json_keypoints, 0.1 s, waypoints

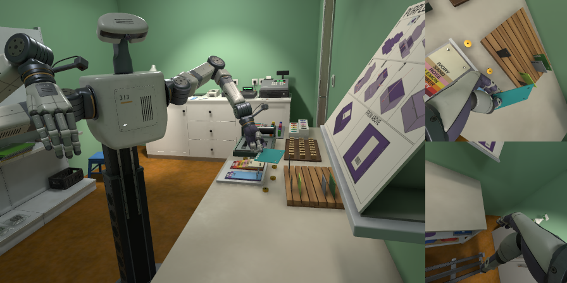R 456 -326 382, 0 0 -100, 100 0 0, 96, tips 15 -12 123, 21 106 124, 4 106 125, -13 107 122, -28 104 102. L 359 442 146, 72 -57 -38, -2 -58 82, 0, tips 15 -41 124, 23 -54 125, 5 -53 125, -10 -42 56, -22 -42 51. Base. Camera 1125 -457 559, -74 60 -29, 64 76 -5
{"right": {"points": [456.2, -326.0, 502.3, 398.2, -325.9, 382.3, 514.2, -326.0, 382.3], "thumb": [15.0, -12.0, 123.1], "index": [21.1, 105.6, 124.2], "middle": [4.0, 106.3, 125.3], "ring": [-12.5, 106.7, 121.6], "little": [-28.1, 104.4, 102.2]}, "left": {"points": [272.3, 510.4, 192.2, 359.1, 435.9, 154.4, 359.6, 447.4, 138.1], "thumb": [15.0, -40.7, 123.8], "index": [23.0, -53.9, 125.2], "middle": [5.2, -52.9, 125.1], "ring": [-10.0, -42.2, 55.9], "little": [-21.9, -42.2, 50.7]}, "base": [0.0, 0.0, 0.000]}

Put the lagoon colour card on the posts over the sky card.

{"right": {"points": [456.7, -326.1, 502.8, 398.7, -326.0, 382.7, 514.7, -326.0, 382.8]}, "left": {"points": [222.1, 490.1, 168.6, 319.4, 424.3, 141.9, 317.2, 431.6, 123.4], "thumb": [17.1, -58.3, 117.1], "index": [22.1, -46.2, 121.7], "middle": [5.4, -43.6, 120.0], "ring": [-9.5, -41.0, 56.9], "little": [-21.5, -42.2, 50.5]}, "base": [-0.1, 0.1, 0.000]}
